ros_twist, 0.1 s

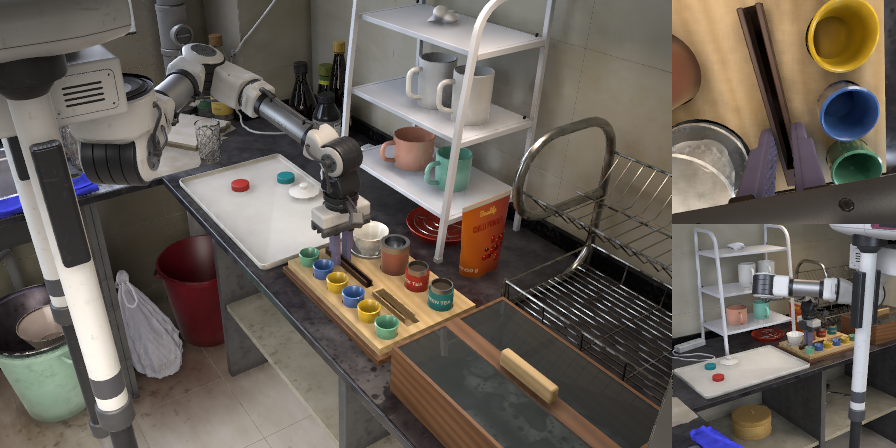R 622 -55 45, 0 0 -100, -100 0 0, 15. Base. Camera 14 -985 784, 46 72 -51, 84 -54 -1

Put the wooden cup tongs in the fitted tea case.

twist: {linear: {x: 0.000, y: 0.000, z: -0.009}, angular: {x: 0.00, y: 0.00, z: 0.00}}
gripper: {position: 0.000}
cmd_vel: {linear: {x: 0.000, y: 0.000}, angular: {z: 0.00}}
